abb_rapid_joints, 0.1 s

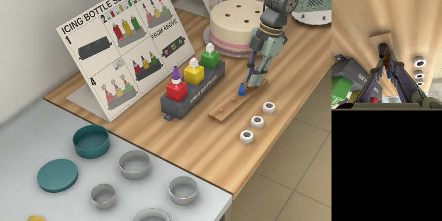R joints 62 78 -76 135 90 -88 3, 594 96 44, 12 32 -94, -93 36 0, 15. Torso joints 609. Base. Camera 176 1087 869, 45 -60 -66, -82 -56 -5
MoveAbsJ [61.8,78.3,-76.0,134.8,90.4,-88.2,2.8], vmax, fine, tool0;
g_MoveTo 14.9;
Set_torso [608.7];
Set_base [0.0,0.0,0.0];

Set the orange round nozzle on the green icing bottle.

MoveAbsJ [61.5,78.7,-75.0,134.7,91.3,-88.6,3.0], vmax, fine, tool0;
g_MoveTo 12.1;
Set_base [0.0,0.1,0.0];
